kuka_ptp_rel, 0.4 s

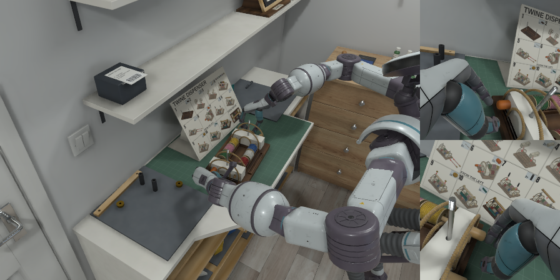R joints 121 20 -88 104 55 -67 75, 726 194 53, -7 20 -98, 95 33 0, 28, tips 21 34 153, 30 82 154, 6 82 154. L joints 88 108 -74 110 146 -21 -1, 598 568 72, 26 -68 -69, -94 -35 0, 13, tips 21 -35 153, 23 -81 155, 9 -54 93. Torso joints 289. Base. Camera -92 1229 1034, 57 -53 -63, -69 -73 -1

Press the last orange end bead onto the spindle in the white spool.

R: PTP_REL {A1 0.45, A2 0.01, A3 -0.63, A4 -0.03, A5 0.20, A6 0.47, A7 0.33}
R: GRIP(27.8)
L: PTP_REL {A1 6.39, A2 -0.53, A3 -4.65, A4 -0.03, A5 -5.52, A6 -1.23, A7 4.48}
L: GRIP(12.1)
